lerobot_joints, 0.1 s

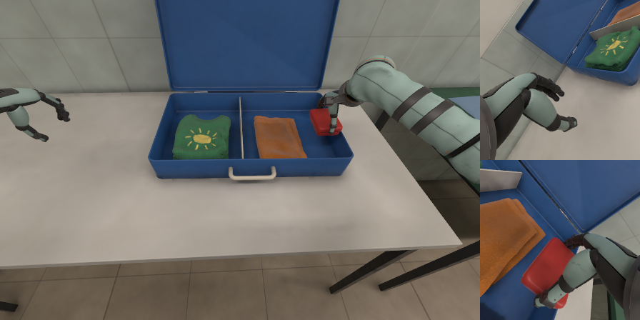R joints 73 57 -46 76 81 -79 55, 688 -289 122, -1 0 -100, 100 0 -1, 81, tips 13 -14 101, 18 96 100, 4 96 102. L joints 63 99 -44 106 106 -52 24, 560 369 219, 17 -3 -98, -93 33 -17, 44, tips 12 -11 104, 18 -67 105, 3 -68 105. Torso joints 176. Base. Head -3 36. Camera 192 -4 509, 66 -4 -75, -5 -100 1
{"right_j1.pos": 73.2, "right_j2.pos": 57.3, "right_j3.pos": -46.2, "right_j4.pos": 76.1, "right_j5.pos": 80.6, "right_j6.pos": -79.0, "right_j7.pos": 55.3, "right_grip.pos": 100, "right_thumb_x.pos": 12.8, "right_thumb_y.pos": -14.5, "right_thumb_z.pos": 100.5, "right_index_x.pos": 17.7, "right_index_y.pos": 95.9, "right_index_z.pos": 100.0, "right_middle_x.pos": 3.6, "right_middle_y.pos": 95.6, "right_middle_z.pos": 101.5, "left_j1.pos": 62.5, "left_j2.pos": 99.0, "left_j3.pos": -44.2, "left_j4.pos": 106.4, "left_j5.pos": 105.9, "left_j6.pos": -51.7, "left_j7.pos": 24.4, "left_grip.pos": 55, "left_thumb_x.pos": 12.3, "left_thumb_y.pos": -10.8, "left_thumb_z.pos": 104.3, "left_index_x.pos": 18.0, "left_index_y.pos": -67.3, "left_index_z.pos": 105.2, "left_middle_x.pos": 3.1, "left_middle_y.pos": -67.5, "left_middle_z.pos": 105.2, "t1.pos": 175.7, "forward.pos": 0.0, "left.pos": 0.0, "turn_left.pos": 0.0, "pan.pos": -3.0, "tilt.pos": 35.9}

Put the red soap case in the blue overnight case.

{"right_j1.pos": 73.5, "right_j2.pos": 56.1, "right_j3.pos": -46.5, "right_j4.pos": 74.0, "right_j5.pos": 78.9, "right_j6.pos": -78.2, "right_j7.pos": 55.8, "right_grip.pos": 100, "right_thumb_x.pos": 12.4, "right_thumb_y.pos": -2.9, "right_thumb_z.pos": 103.5, "right_index_x.pos": 16.8, "right_index_y.pos": 87.1, "right_index_z.pos": 103.1, "right_middle_x.pos": 3.7, "right_middle_y.pos": 91.1, "right_middle_z.pos": 102.5, "left_j1.pos": 62.5, "left_j2.pos": 99.0, "left_j3.pos": -44.2, "left_j4.pos": 106.5, "left_j5.pos": 105.9, "left_j6.pos": -51.6, "left_j7.pos": 24.4, "left_grip.pos": 55, "left_thumb_x.pos": 12.4, "left_thumb_y.pos": -10.6, "left_thumb_z.pos": 104.3, "left_index_x.pos": 17.9, "left_index_y.pos": -67.5, "left_index_z.pos": 105.2, "left_middle_x.pos": 3.1, "left_middle_y.pos": -67.6, "left_middle_z.pos": 105.2, "t1.pos": 175.8, "forward.pos": 0.1, "left.pos": -0.2, "turn_left.pos": 0.0, "pan.pos": -2.9, "tilt.pos": 36.0}
